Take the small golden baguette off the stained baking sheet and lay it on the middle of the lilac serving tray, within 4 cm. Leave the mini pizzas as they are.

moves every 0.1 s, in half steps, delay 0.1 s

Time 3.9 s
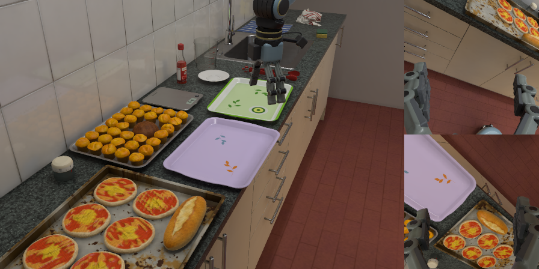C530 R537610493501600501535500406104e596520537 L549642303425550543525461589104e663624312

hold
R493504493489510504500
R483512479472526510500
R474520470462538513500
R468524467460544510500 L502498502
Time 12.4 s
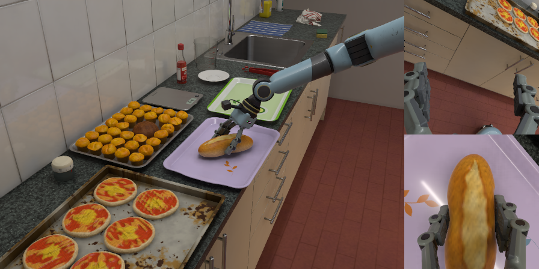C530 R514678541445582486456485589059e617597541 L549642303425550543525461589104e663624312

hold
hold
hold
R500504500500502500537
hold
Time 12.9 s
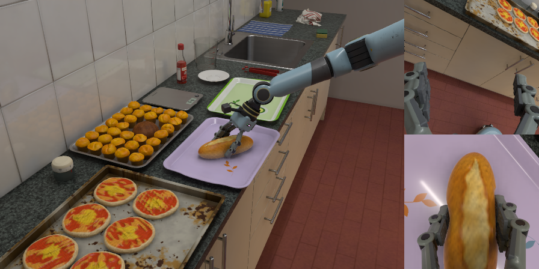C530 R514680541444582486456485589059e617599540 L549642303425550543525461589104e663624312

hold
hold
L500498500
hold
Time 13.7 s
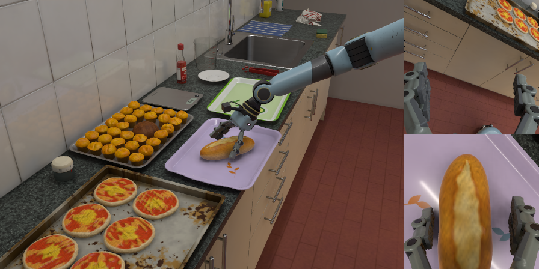C530 R514678541444582487457485589096e618597541 L549642303425550543525461589104e663624312

R479414479
R464418466
R457436461
R455454461
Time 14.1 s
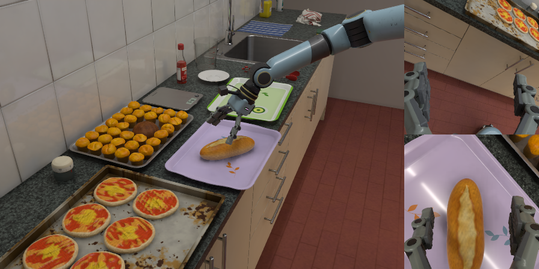C530 R510662537444582487457485589096e614582547 L549642303425550543525461589104e663624312

R466474469
R482490483
hold
hold
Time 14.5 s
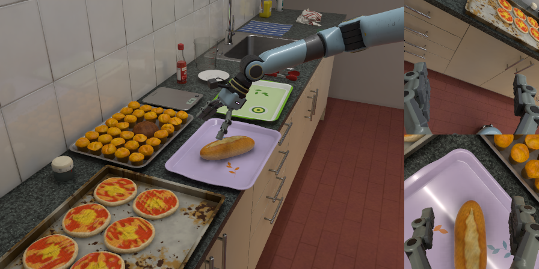C530 R503655531445582487457485589096e611587544 L549642303425550543525461589104e663624312

hold
hold
R500498500
hold
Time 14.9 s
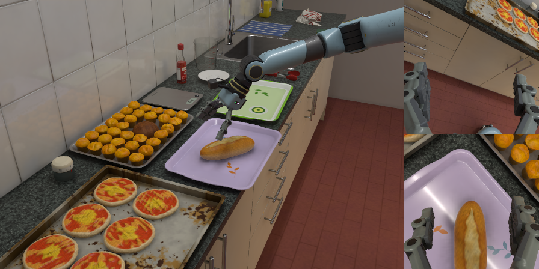C530 R503655531445582487457485589096e611587544 L549642303425550543525461589104e663624312

hold
hold
hold
hold
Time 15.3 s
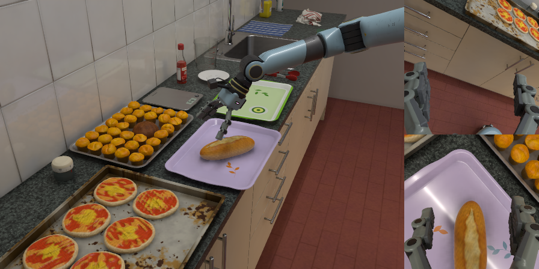C530 R503655531444582487457485589096e611587544 L549642303425550543525461589104e663624312

hold
hold
hold
hold
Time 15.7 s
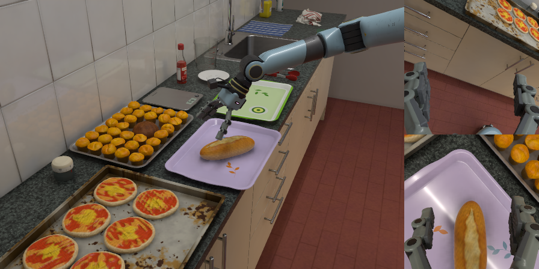C530 R503655531444582487457485589096e611587544 L549642303425550543525461589104e663624312

done
